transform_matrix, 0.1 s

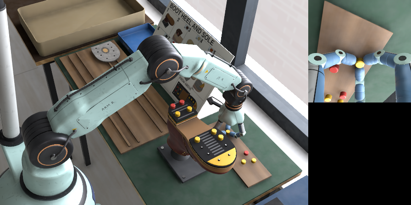R 589 -57 807, 1 0 -100, 99 -16 1, 16, tips 0 -16 132, 14 8 133, -14 8 133. Base. Camera -129 -738 1947, 35 60 -72, 86 -50 1
matrix: 0.159 0.987 0.006 0.589 0.987 -0.159 0.000 -0.057 0.001 0.006 -1.000 0.807; gripper: 0.016; thumb: 0.000 -0.016 0.132; index: 0.014 0.008 0.133; middle: -0.014 0.008 0.133
base: 0.000 0.000 0.000

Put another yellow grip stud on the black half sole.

matrix: 0.159 0.987 0.004 0.588 0.987 -0.159 0.000 -0.057 0.001 0.004 -1.000 0.805; gripper: 0.008; thumb: 0.000 -0.013 0.132; index: 0.011 0.007 0.133; middle: -0.010 0.005 0.133
